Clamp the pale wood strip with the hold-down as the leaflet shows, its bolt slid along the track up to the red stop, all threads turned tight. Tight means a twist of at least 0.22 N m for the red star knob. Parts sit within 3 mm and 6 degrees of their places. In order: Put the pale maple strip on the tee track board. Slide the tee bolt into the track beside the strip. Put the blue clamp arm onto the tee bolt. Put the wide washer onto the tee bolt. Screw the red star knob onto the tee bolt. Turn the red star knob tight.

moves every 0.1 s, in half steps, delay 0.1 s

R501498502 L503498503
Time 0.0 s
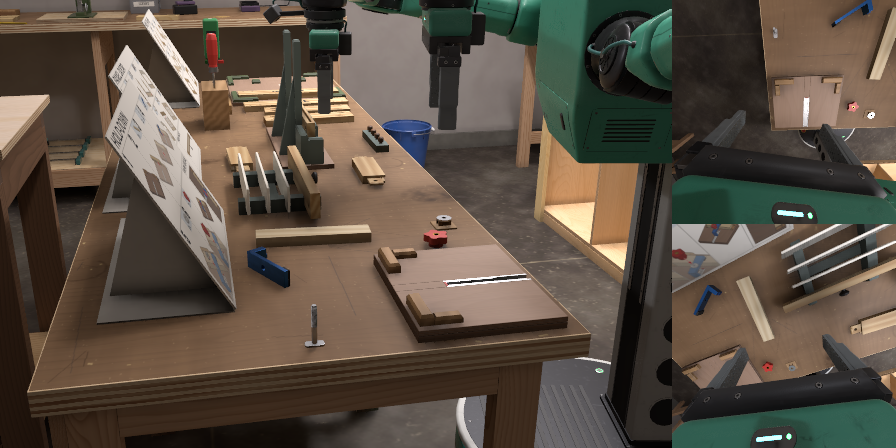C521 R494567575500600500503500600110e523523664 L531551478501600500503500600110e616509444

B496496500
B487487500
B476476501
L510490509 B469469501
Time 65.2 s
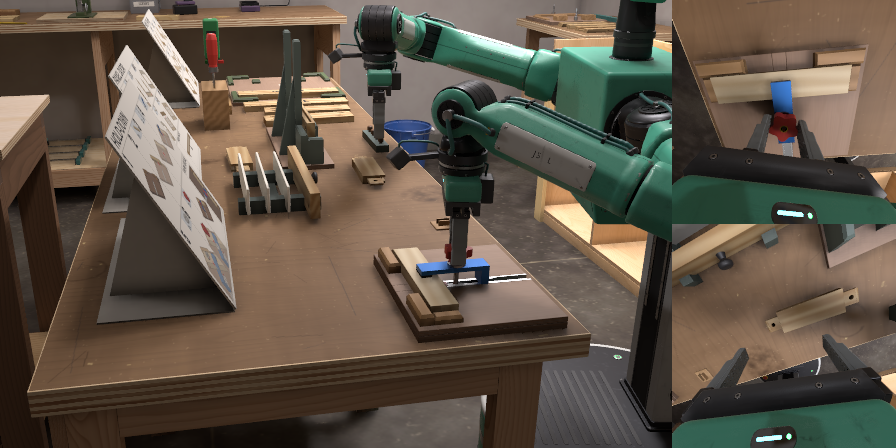C521 R520594637500600500502500600110e551558724 L542608503501600500520500598038e617579455

L501498502499616502500
L502498501499616502500
L502498501499616502500
L502498501499614502500
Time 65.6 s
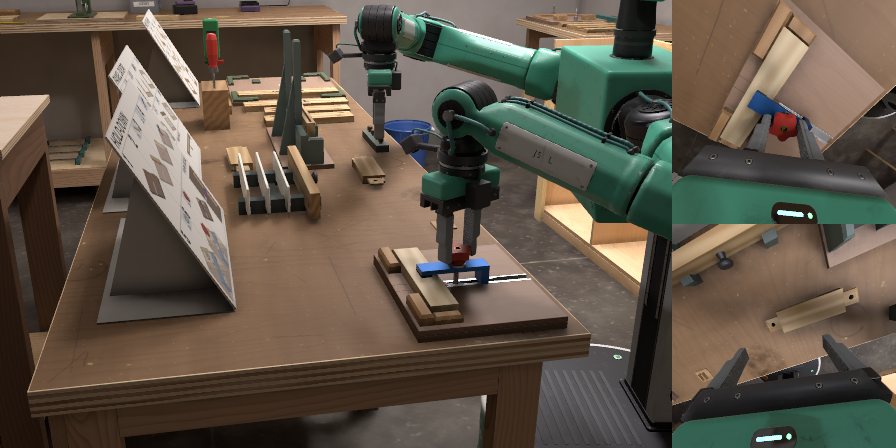C521 R520594637500600500502500600110e551557724 L542608503500600500588500548038e617579455

L501498502499614502500
L501498502499614502500
L501498502499616502500
L501498502499616502500
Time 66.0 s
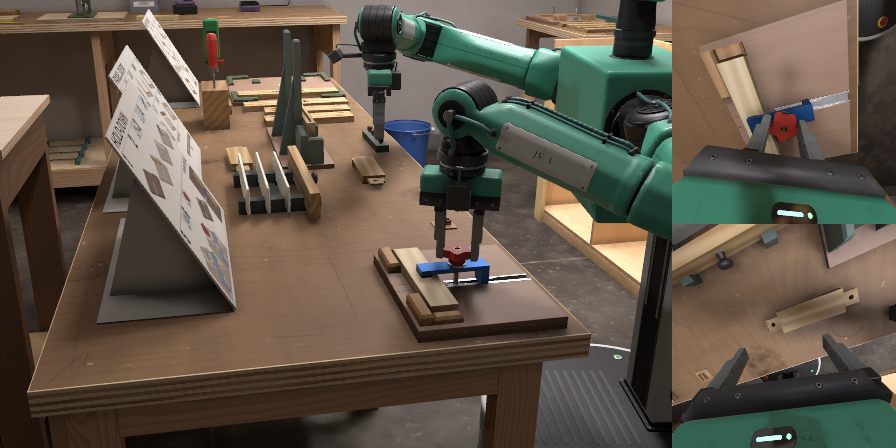C521 R520594637500600500502500600110e551557724 L542608503500600500593500464038e618579455

L501498502499616502500
L501498502499616502500
Re499502496 L501498502499614502500e500494500
L501498502499614502500
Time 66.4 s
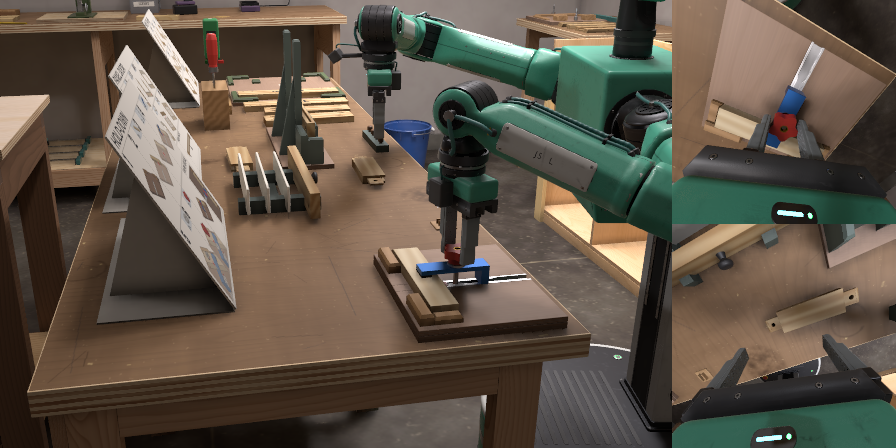C521 R520594637500600500502500600110e551557724 L542608503500600500522500402038e618579454

L501498502501608502500
L501498502502568501500
hold
L501498502500504500500
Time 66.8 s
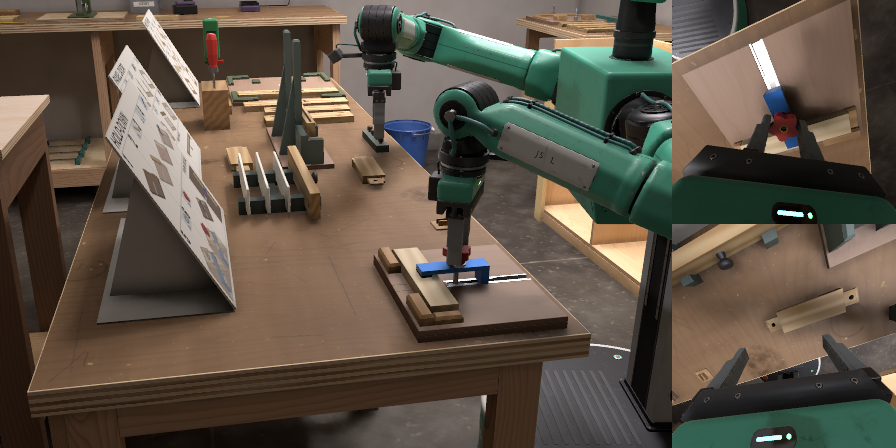C521 R520594637500600500502500600110e551557724 L542608503500600500462500408038e618579454

hold
L501498502500500500514
hold
hold
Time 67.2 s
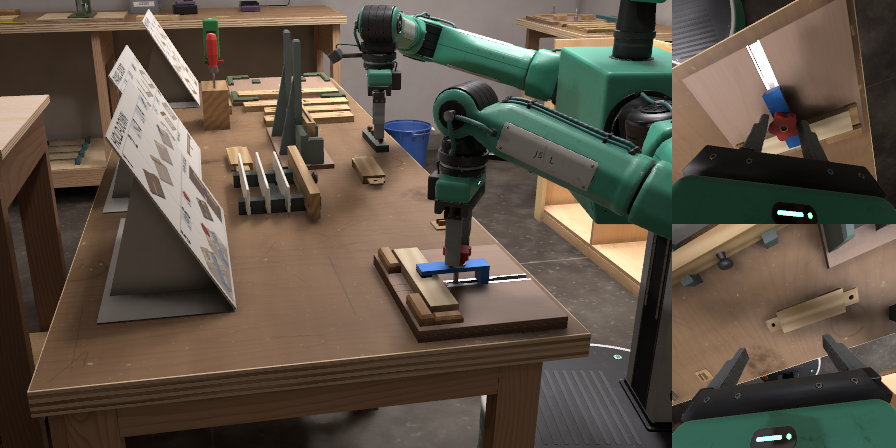C521 R520594637500600500502500600110e551557724 L542608503500600500460500408052e618579454

hold
L502498501500492500500
L502498501500452500500
L502498501500408500500
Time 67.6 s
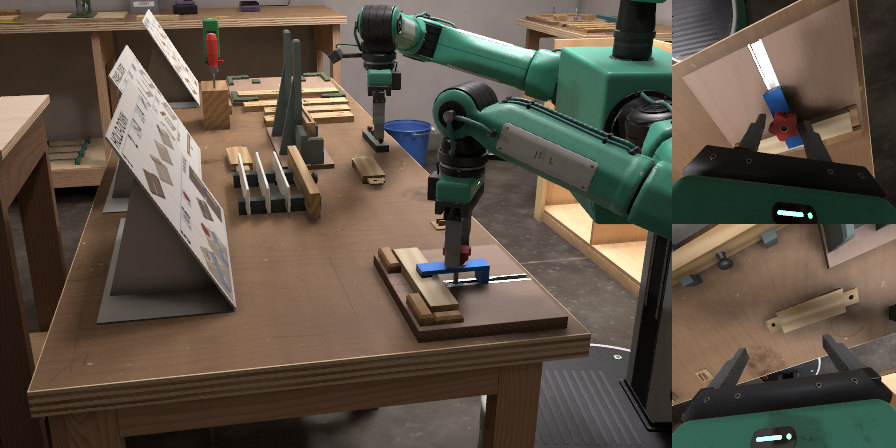C521 R520594637500600500502500600110e551557724 L542608503500600500467500406052e618579454

L501498502500388500500
L501498502500386500500
L502496501501386498500
L504496501501384498500
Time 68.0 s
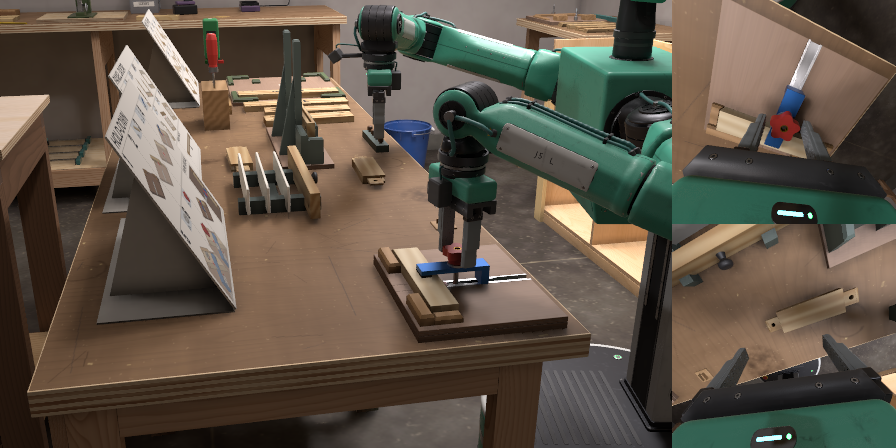C521 R520594637500600500502500600110e551557724 L542608503500600500547500412052e618579454

L501498502500386500500
L501498502500386500500
L501498502501386498500
L502498501501386498500
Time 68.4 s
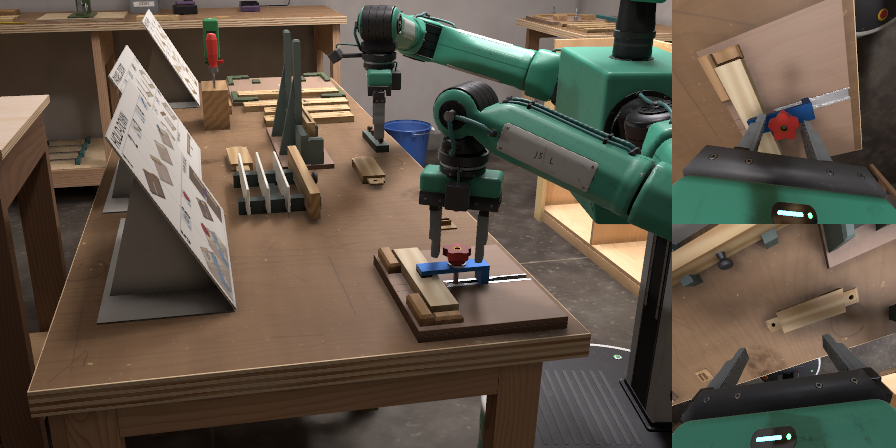C521 R520594637500600500502500600110e551557724 L542608503500600500598500479052e618579454

L502498501500384500500
L501498502500384500500e498496499
L503498503501386498500
L501496502501384498500
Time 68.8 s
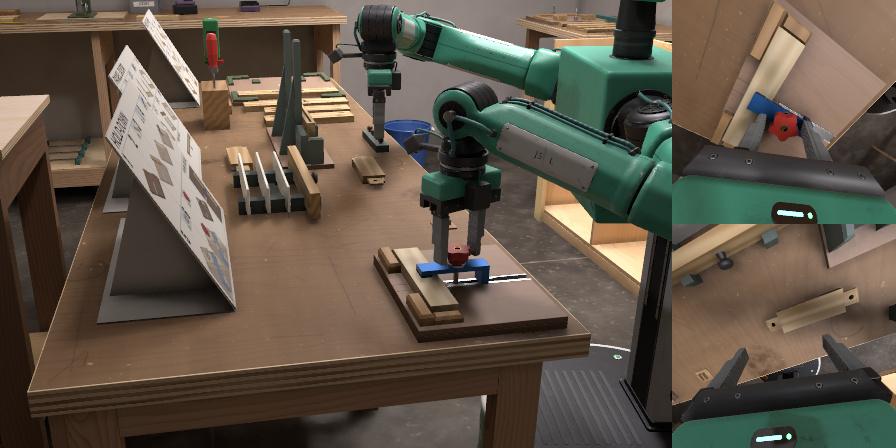C521 R520594637500600500502500600110e551557724 L542608503500600500572500570052e618579454

L502498501501384498500
L502498501501386498500
L501498502500386500500
L501496502500386500500
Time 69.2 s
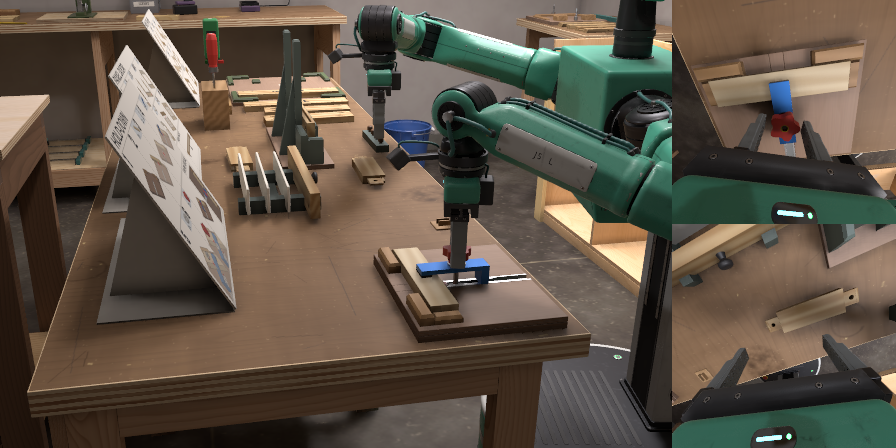C521 R520594637500600500502500600110e551557724 L542608503500600500493500600052e618579454

L501498502501386498500
L502498501501384498500
L501498502500386500500
L503498503500386500500
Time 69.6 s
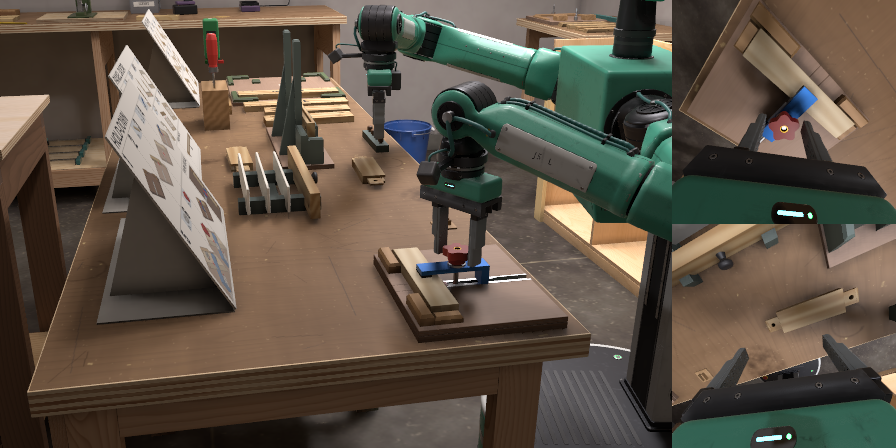C521 R520594637500600500502500600110e551557724 L542608503500600501419500559052e618579454

L503498503500384500500
Re501502498 L502496501500384500500e500494500
L502496501501386498500
L502496501500392500481
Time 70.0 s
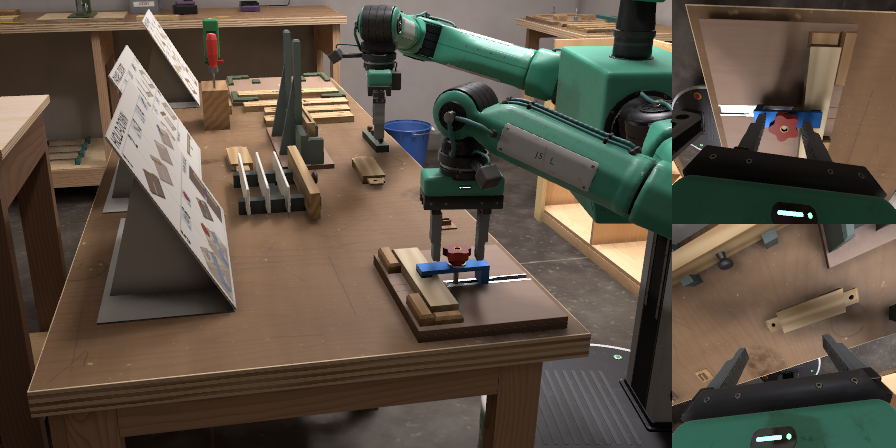C521 R520594637500600500502500600110e551557724 L542608503500600500403500477052e618579454

L501500502500432500500
hold
hold
hold
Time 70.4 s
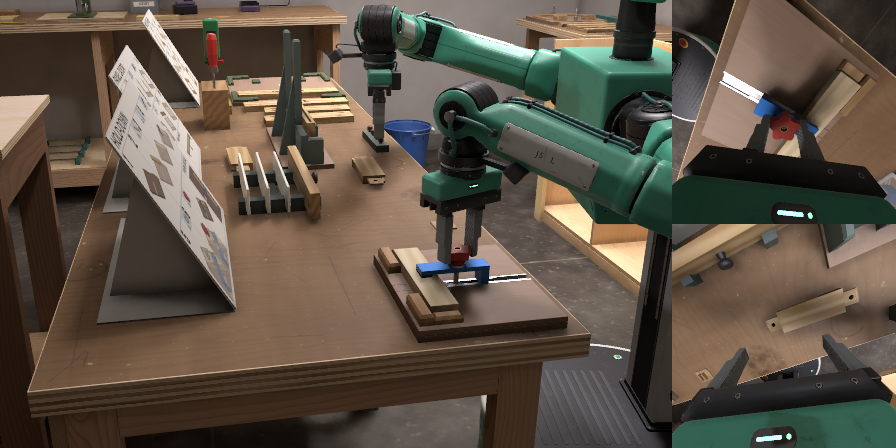C521 R520594637500600500502500600110e551557724 L542608503500600500414500449039e618579454

L502498501500500500493
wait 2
L501498502500548500500
L501498502499596502500
L501498502499614502500
L501498502499616502500
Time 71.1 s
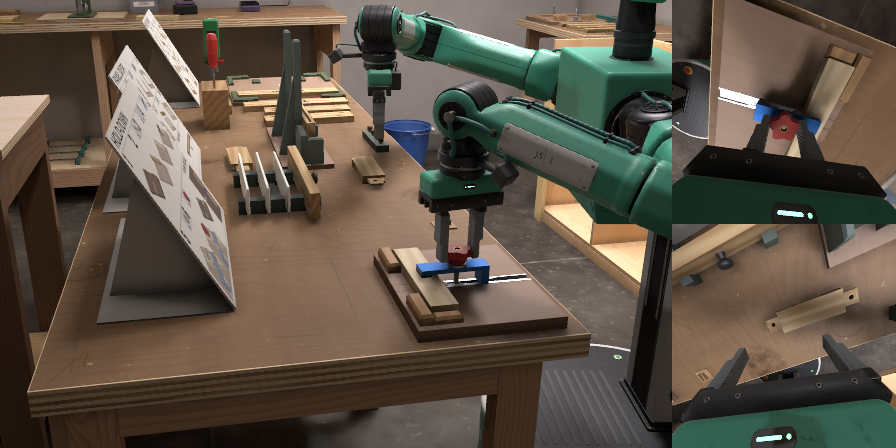C521 R520594637500600500502500600110e551557724 L542608503500600500402500481039e618579454

L501498502499616502500
L501498502499614502500
L501498502499616502500
L501498502499616502500
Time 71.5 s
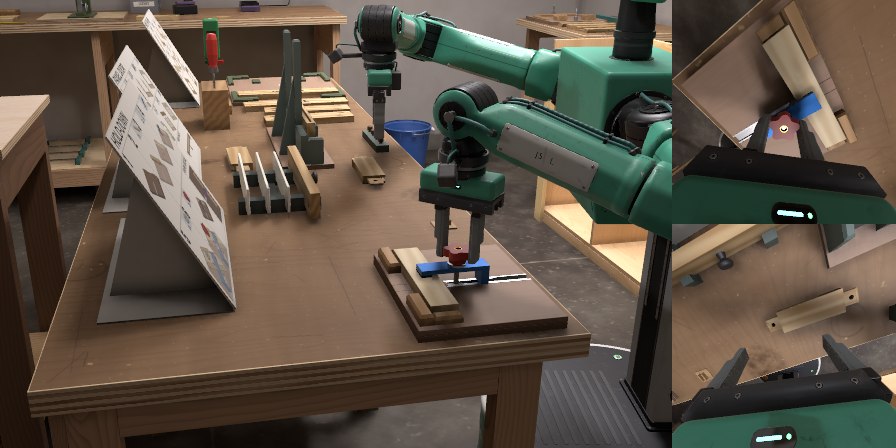C521 R520594637500600500502500600110e551557724 L542608503500600500430500571039e618579454

L501498502500614500500
L501498502500616500500e496498501
L501498502499616502500
L501498502499614502500
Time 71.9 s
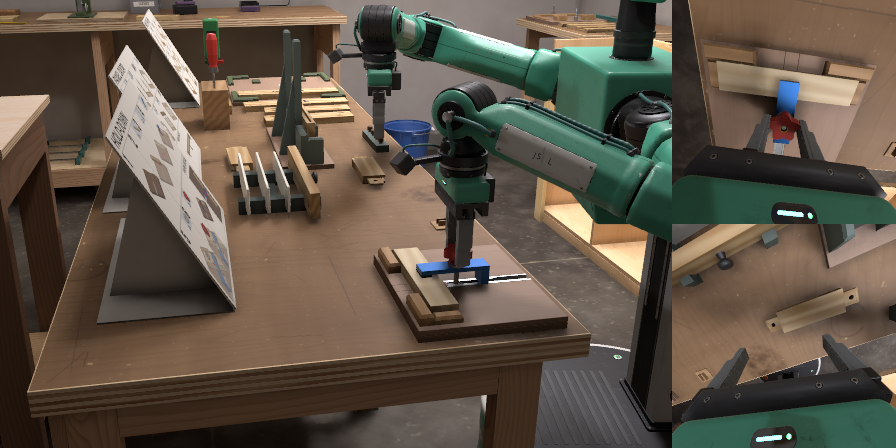C521 R520594637500600500502500600110e551557724 L542608503501600500499500600039e617579455

L502498501500614500500
L502498501500616500500
L501498502499616502500
L501498502499616502500
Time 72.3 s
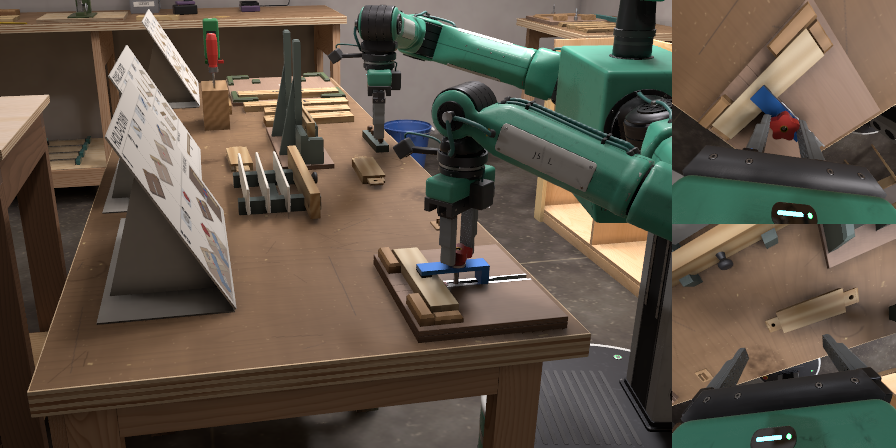C521 R520594637500600500502500600110e551557724 L542608503501600500582500557039e618579455

L501498502499616502500
L501498502499614502500
L501498502499614502500
L501498502500616500500
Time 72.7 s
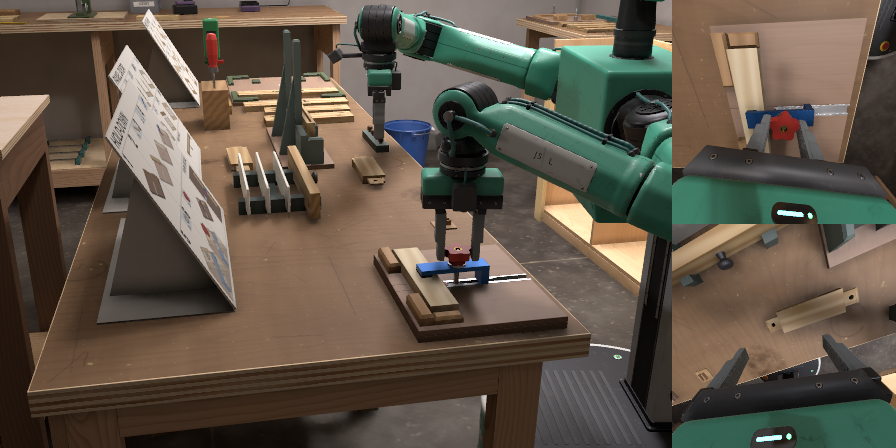C521 R520594637500600500502500600110e551557724 L542609503500600499597500474039e618579455

Re501502498 L501498502500616500500e500494500
L501498502501614502500
L502498501501618502500
L501498502499618502500
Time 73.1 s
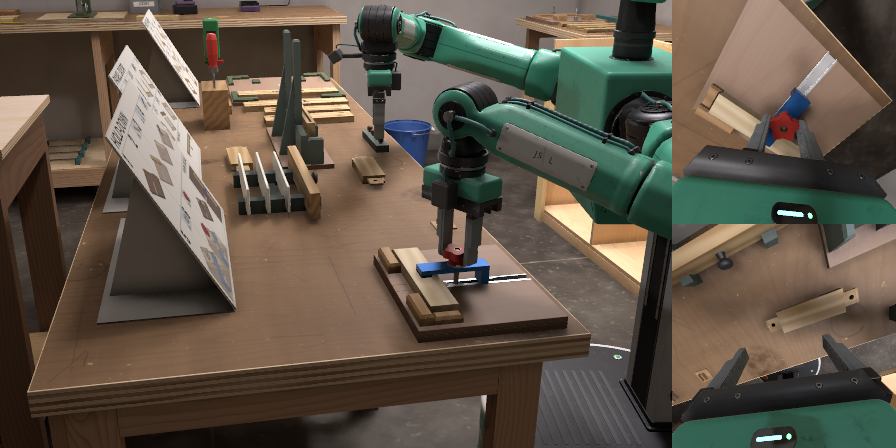C521 R520594637500600500502500600110e551557724 L542608503500600499552500415039e618579454

L501498502499616502500
L501498502500606500500
L501498502500566500500
hold
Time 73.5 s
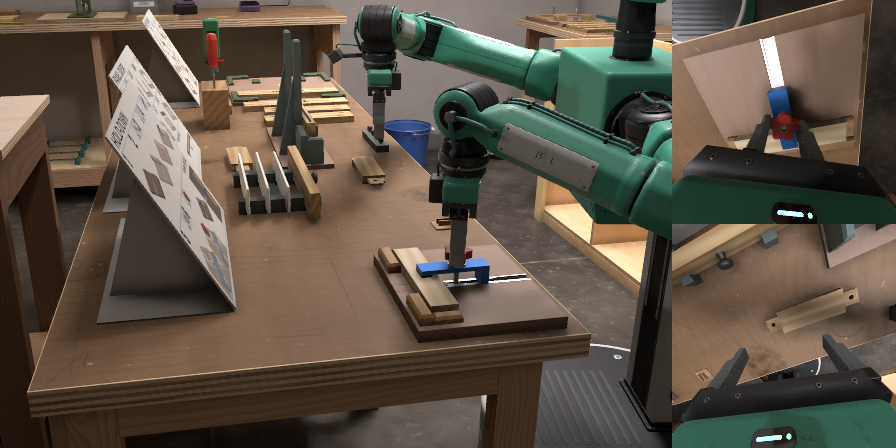C521 R520594637500600500502500600110e551557724 L542609503500600500464500407039e618579454

hold
L501498502502500501500
hold
L501498502500500500513
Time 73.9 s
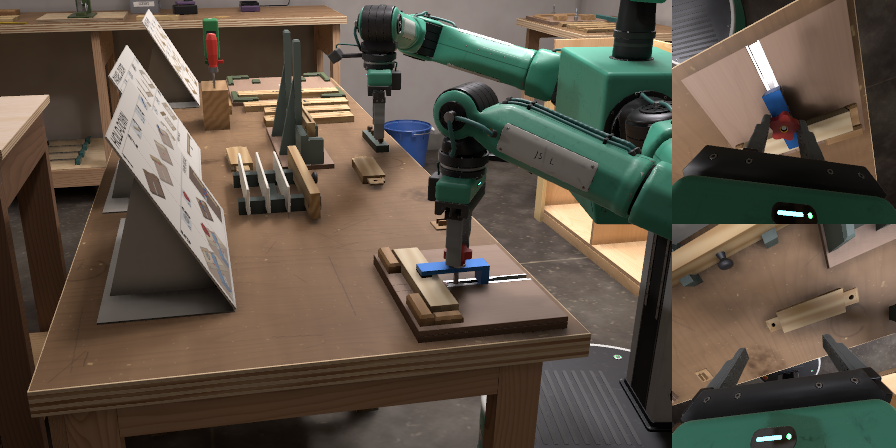C521 R520594637500600500502500600110e551557724 L542609503500600500460500408039e618579454

hold
hold
hold
L502496501500492500500
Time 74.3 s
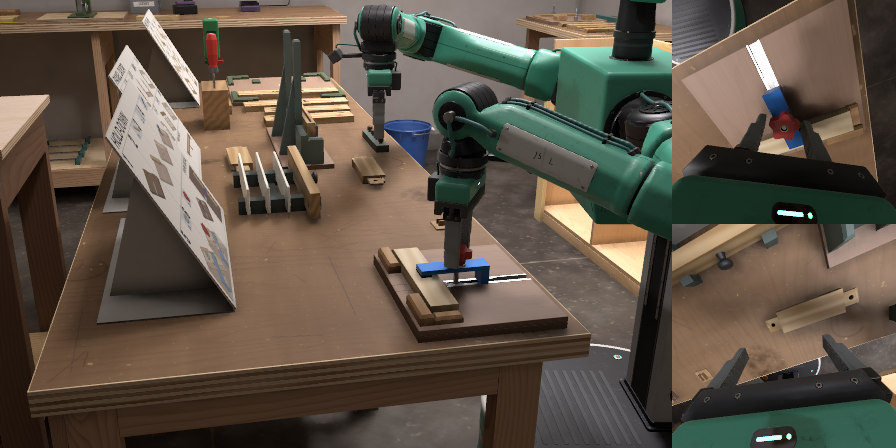C521 R520594637500600500502500600110e551557724 L542609503500600500460500408052e618579454

L502496501500452500500
L501498502500408500500
L501498502500390500500
L502498501500386500500
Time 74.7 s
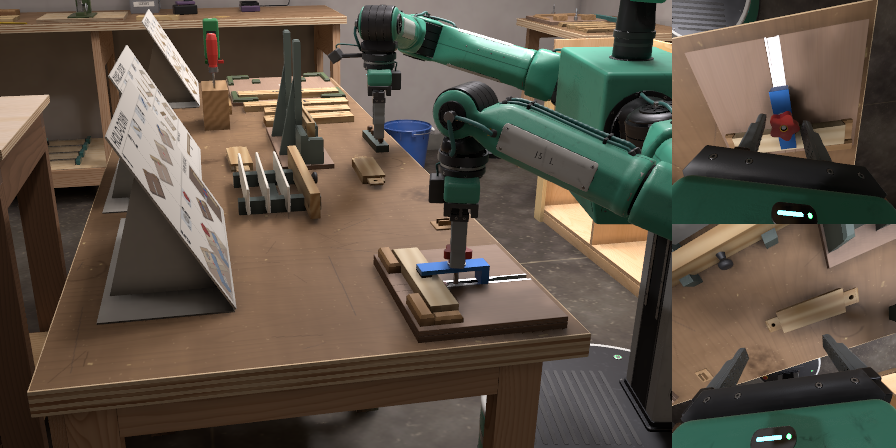C521 R520594637500600500502500600110e551557724 L542609503500600500495500400052e618579454

L502498501500386500500
L501498502500384500500
L501498502501384498500
L502498501501386498500
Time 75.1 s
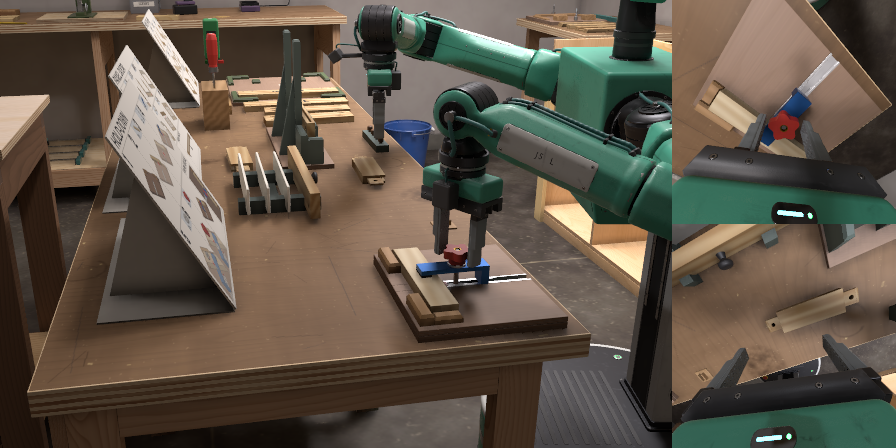C521 R520594637500600500502500600110e551557724 L542609503500600500573500432052e618579454

L502498501500386500500
L501496502500386500500e496496499
Re497508497 L501496502501386498500
L501498502501386498500
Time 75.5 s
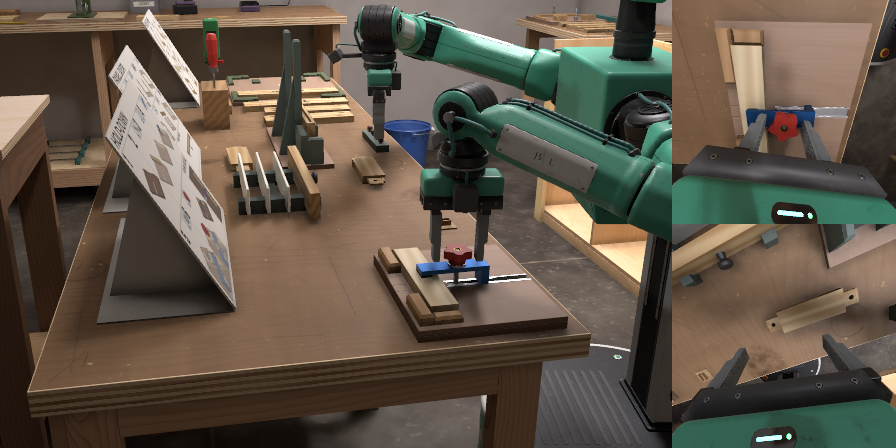C521 R520594637500600500502500600110e551557724 L542609503500600500599500511052e618579454

L501498502500384500500e498498499
L502496501500384500500
L504498501501384498500
L503500503501386498500
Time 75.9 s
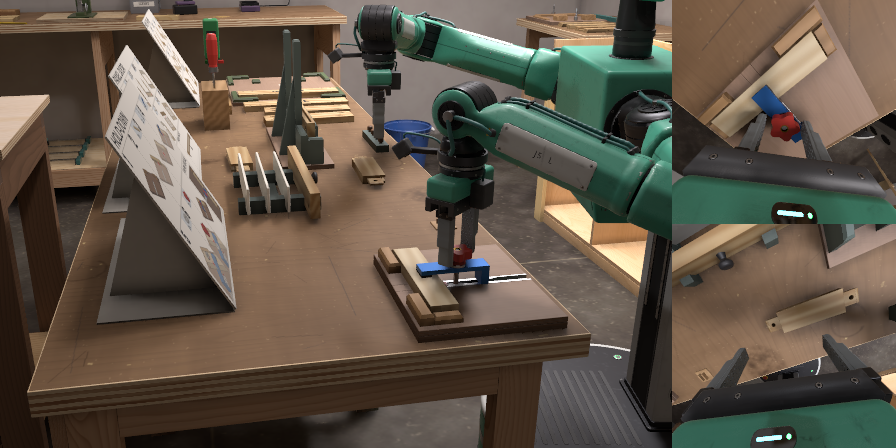C521 R520594637500600500502500600110e551557724 L542608503500600500555500583052e618579454

L501498502500386500500
L501496502500384500500
L502496501500386500500
L502498501501386498500
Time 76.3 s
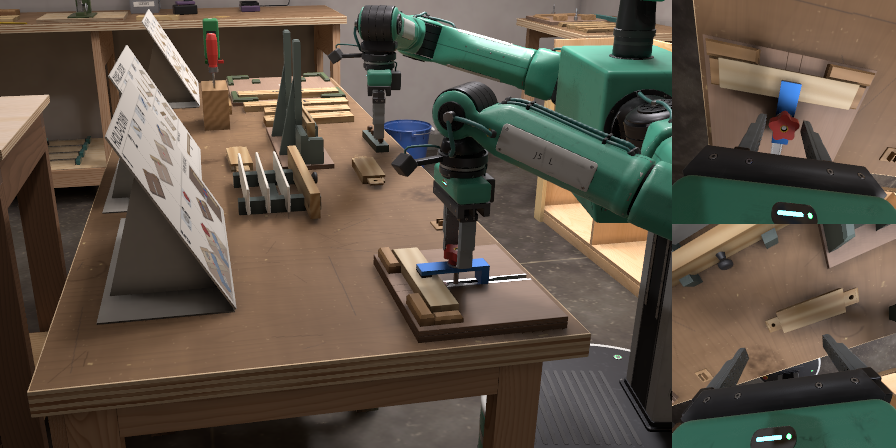C521 R520594637500600500502500600110e551557724 L542609503500600500472500596052e618579454

L501498502501384498500
L501498502500384500500
L501498502500386500500
L502498501500386500500
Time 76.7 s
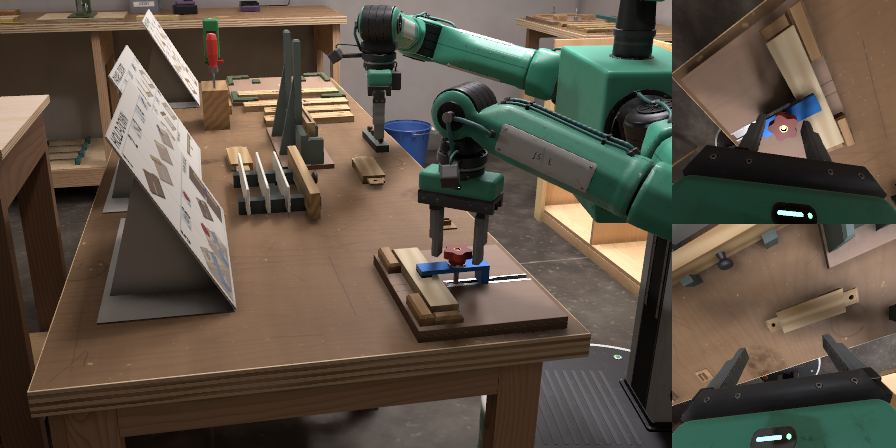C521 R520594637500600500502500600110e551557724 L542609503500600500409500540052e618579454

L502498501500386500500
L501498502500392500482
Re501502498 L501496502500432500500e500494500
L501496502500476500500
